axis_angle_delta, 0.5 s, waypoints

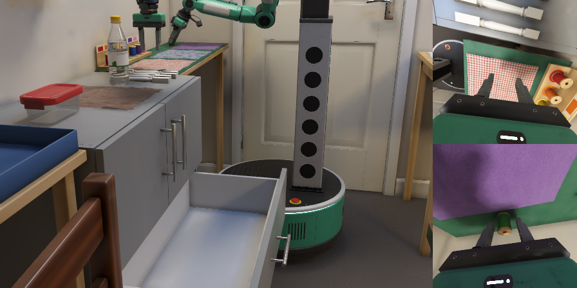R 595 -373 830, 47 0 -88, 0 100 0, 50. L 470 289 885, 0 1 -100, 100 1 0, 49. Base. Camera -172 2040 1127, 21 -92 -32, -98 -22 0

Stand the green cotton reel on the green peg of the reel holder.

right position: 0.3 -0.1 -0.5
left position: 0.0 0.0 0.0
